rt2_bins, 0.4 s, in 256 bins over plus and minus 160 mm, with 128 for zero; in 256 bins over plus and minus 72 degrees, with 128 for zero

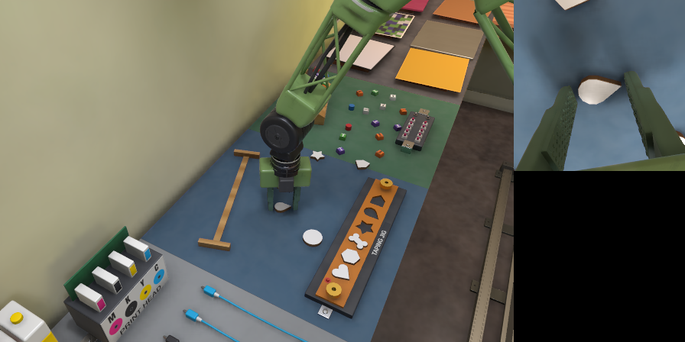R 746 10 7, 0 0 -100, -85 -53 0, 48. Base. Camera 449 649 753, 37 -65 -67, -87 -50 -1

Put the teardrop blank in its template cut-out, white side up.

0 128 128 128 128 128 128 252 128 128 128
